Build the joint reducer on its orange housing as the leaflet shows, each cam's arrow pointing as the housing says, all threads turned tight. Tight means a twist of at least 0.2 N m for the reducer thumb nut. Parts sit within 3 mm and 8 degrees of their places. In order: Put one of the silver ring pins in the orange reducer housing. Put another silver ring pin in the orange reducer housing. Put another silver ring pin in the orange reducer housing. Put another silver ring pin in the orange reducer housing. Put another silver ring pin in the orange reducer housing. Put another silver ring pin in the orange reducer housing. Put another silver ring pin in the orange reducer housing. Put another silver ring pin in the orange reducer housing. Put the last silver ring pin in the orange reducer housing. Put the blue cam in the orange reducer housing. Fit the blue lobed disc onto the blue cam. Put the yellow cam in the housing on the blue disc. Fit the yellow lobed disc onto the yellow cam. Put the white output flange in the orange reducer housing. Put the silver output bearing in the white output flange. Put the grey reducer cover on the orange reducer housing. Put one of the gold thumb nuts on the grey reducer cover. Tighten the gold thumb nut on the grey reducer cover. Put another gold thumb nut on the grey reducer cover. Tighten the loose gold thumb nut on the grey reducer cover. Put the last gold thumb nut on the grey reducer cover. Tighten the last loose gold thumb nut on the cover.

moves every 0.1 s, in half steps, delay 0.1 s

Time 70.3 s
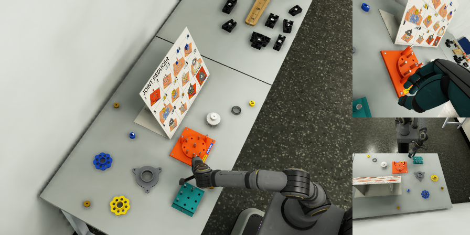C559 R536875403500600500498500600014t512526605i518552605m503553605e607793362

R493560432
R495572464
R498568487
R501558497
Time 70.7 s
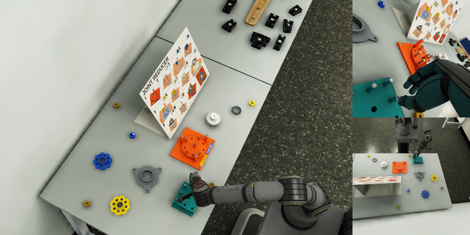C559 R534883392500600501496499600014t512526605i518552605m503553605e605795357

R501540502
hold
hold
hold
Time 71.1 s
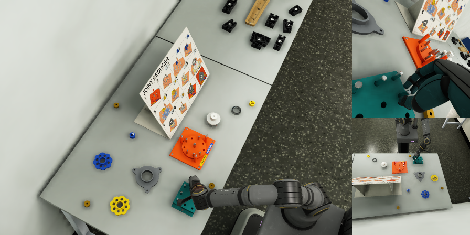C559 R534890392500600501496499600014t512526605i518552605m503553605e602798356

hold
Rt500505500i499499501m500497500
Rt500507500i499496501m500494500
Ri500495500
Rt500506500i500493500m500494500
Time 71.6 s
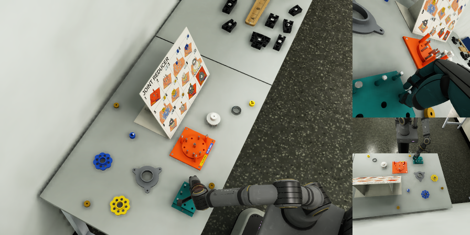C559 R534890392500600501496499600006t512531605i518551606m503549606e602798356

Rt500505500i500493500m500494500
Rt500501499
R501498502t501504498i500498498m501500499
R500486500
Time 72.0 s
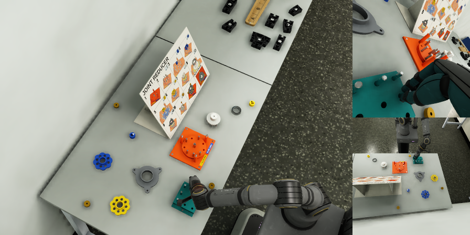C559 R534890392500600501496499600000t512532605i518545606m503544606e602798356

R500470500
R500446500m500499499
R500426504
R500408513
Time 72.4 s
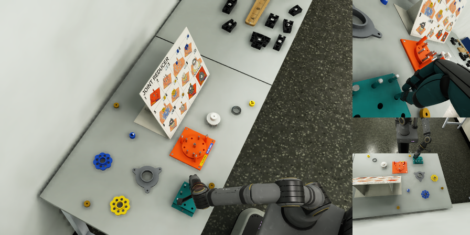C559 R534885392499600500496500600001t513534604i518547605m503546605e603797356

R500400531
R500418567499502498500
R501444605499504498500
R503472635499506498500
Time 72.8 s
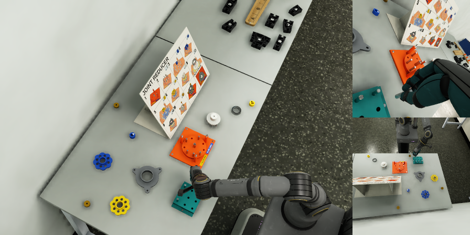C559 R534871397500600500497500600000t513534604i518547605m503546605e609793359

R502488651500506500500
R503496657500506500500
R503500657500506500500
R503500657501506502500
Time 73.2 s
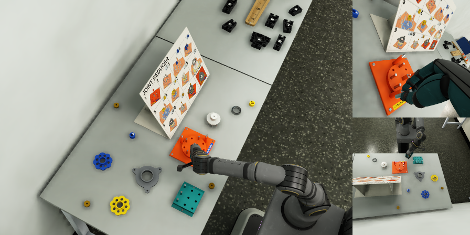C559 R534869420500600500500500600000t513534604i518547605m503546605e606794366

R502502656501506502500
R502514647501506502500
R503530631
R502552593500504500500
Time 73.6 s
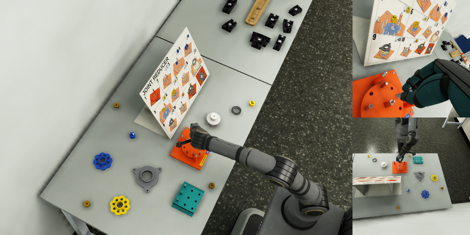C559 R535869444500600500503500600000t513534604i518547605m503546605e600799375

R501568555
R501568524
R500558509
R502538504t500502500
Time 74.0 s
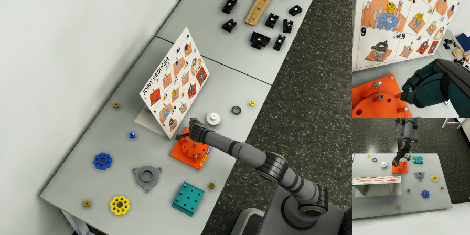C559 R535879453501600500505500600000t513534604i518547605m503546605e595805381

R501520502501500502500
hold
hold
hold
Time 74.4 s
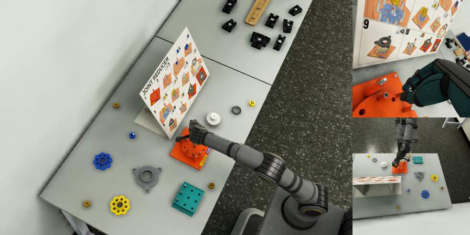C559 R535883453500600500505500600001t513533605i518547605m503546605e593807381

hold
R500504496
R501510493
R501512493
R504512498
R504510503
